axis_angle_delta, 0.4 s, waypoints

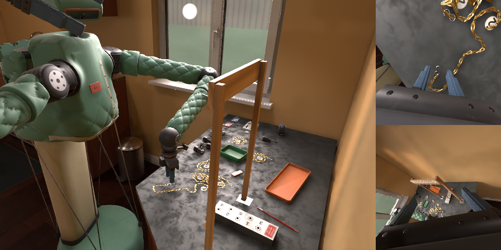R 513 -577 743, 78 37 -50, 17 -90 -40, 110. L 513 -112 41, 0 0 -100, 59 -81 0, 40. Camera 785 -998 749, -19 88 -43, 98 22 2

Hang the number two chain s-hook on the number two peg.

right position: 0.0 -0.1 0.0; rotation: -0.27 -0.96 0.03 0.1
left position: 0.0 -0.1 -0.2; gripper: 2.3
